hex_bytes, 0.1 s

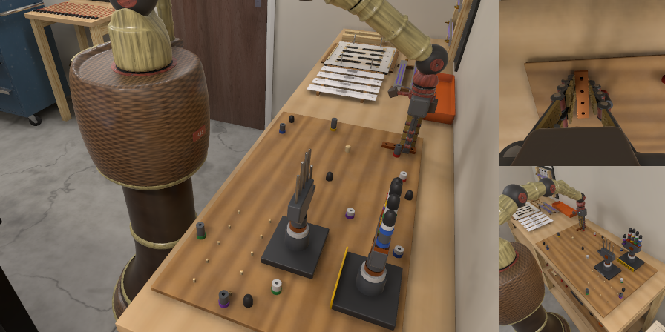R 499 659 1026, 0 100 0, -40 0 -91, 23. Base. Camera 693, 0 58 81, 100 0 0

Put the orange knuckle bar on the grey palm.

8047FC76F800800800DAE800800800
